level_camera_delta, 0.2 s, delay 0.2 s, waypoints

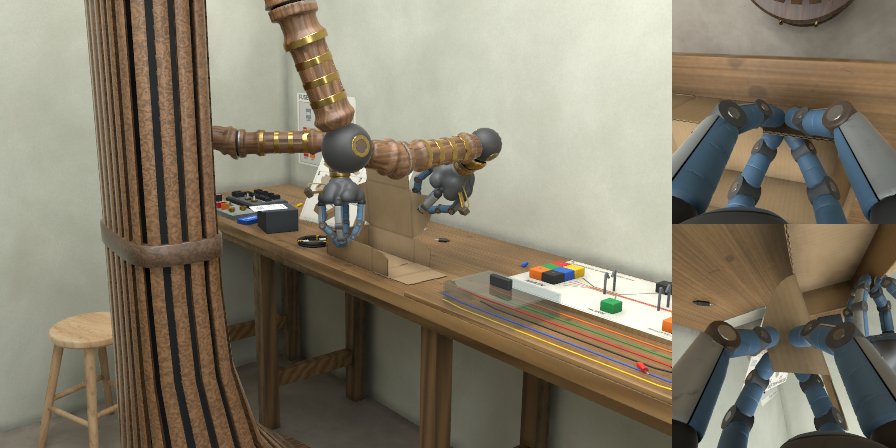R 244 424 2008, -42 65 64, -73 -66 19, 29, tips 0 -21 179, 21 0 179, -4 28 181, -22 1 179. L 15 538 2041, 5 98 -19, -98 8 16, 3, tips 0 14 177, 14 2 176, 1 -9 178, -9 1 178. Base. Camera 594, 0 23 97, 100 1 0

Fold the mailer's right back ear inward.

R500502489479529524527t500472498i522500500m516505490r479499499 L499505500501500500497t496483488i487487492m494536469r536509470 B500501500
